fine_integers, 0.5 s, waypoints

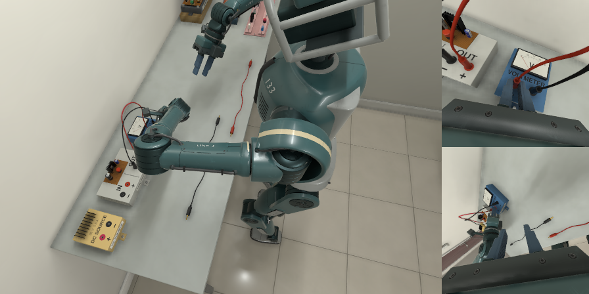R 396 -157 212, 31 53 -79, -54 -59 -60, 35. L 551 53 64, 67 11 -74, 16 -99 1, 12. Base. Camera 97 526 909, 17 -48 -86, -97 -26 -5
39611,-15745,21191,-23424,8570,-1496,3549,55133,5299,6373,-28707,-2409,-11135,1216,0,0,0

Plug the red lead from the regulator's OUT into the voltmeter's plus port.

39590,-15759,21144,-23422,8568,-1499,3549,55127,5307,6371,-28701,-2418,-11162,2429,-11,-6,-1
